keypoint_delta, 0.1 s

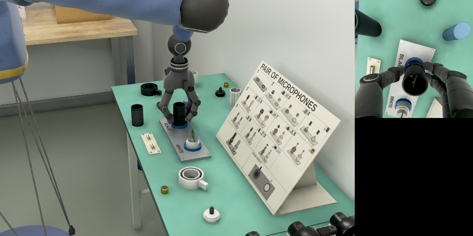R 3 728 1341, -1 100 0, 88 1 47, 42, tips 0 -33 177, 15 32 178, -15 32 178. Base. Camera 1576, 0 48 88, 100 0 0

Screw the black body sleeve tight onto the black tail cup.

R499499499513501480493500521t500500500i500500500m500500500
